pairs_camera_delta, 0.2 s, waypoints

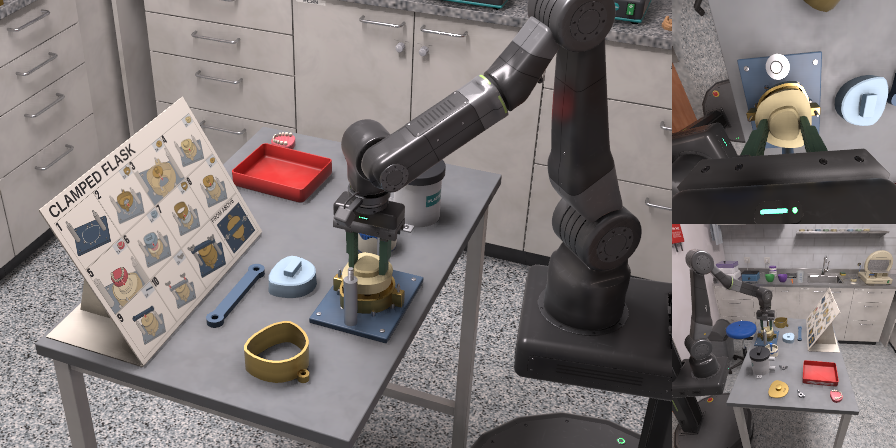R 55 67 1676, 1 84 55, -92 -21 34, 45. Camera 1063, -1 -83 -55

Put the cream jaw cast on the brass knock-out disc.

position x=+0 y=+1 z=+1 grip=-10
